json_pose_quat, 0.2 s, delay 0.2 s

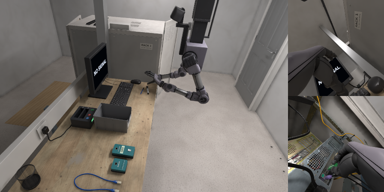R 481 -443 747, 99 -4 -10, -3 -100 7, 7, tips 15 35 125, 21 56 124, 5 58 125, -12 43 56, -28 40 51. L 388 132 1020, 96 -12 -25, -23 18 -96, 96, tips 15 12 123, 26 -105 124, 5 -106 125, -16 -106 122, -40 -102 103. Base. Camera 242 1543 1788, 10 -82 -57, -99 -16 6
{"right": {"position": [0.481, -0.443, 0.747], "rotation": [0.037, 0.740, 0.011, 0.671], "gripper": 0.007, "thumb": [0.015, 0.035, 0.125], "index": [0.021, 0.056, 0.124], "middle": [0.005, 0.058, 0.125], "ring": [-0.012, 0.043, 0.056], "little": [-0.028, 0.040, 0.051]}, "left": {"position": [0.388, 0.132, 1.020], "rotation": [0.439, -0.475, 0.631, -0.428], "gripper": 0.096, "thumb": [0.015, 0.012, 0.123], "index": [0.026, -0.105, 0.124], "middle": [0.005, -0.106, 0.125], "ring": [-0.016, -0.106, 0.122], "little": [-0.040, -0.102, 0.103]}, "base": [0.000, 0.000, 0.000]}

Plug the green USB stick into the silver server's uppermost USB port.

{"right": {"position": [0.488, -0.442, 0.747], "rotation": [0.037, 0.741, 0.011, 0.671], "gripper": 0.000, "thumb": [0.015, 0.056, 0.117], "index": [0.021, 0.053, 0.123], "middle": [0.005, 0.042, 0.116], "ring": [-0.012, 0.042, 0.056], "little": [-0.027, 0.040, 0.051]}}
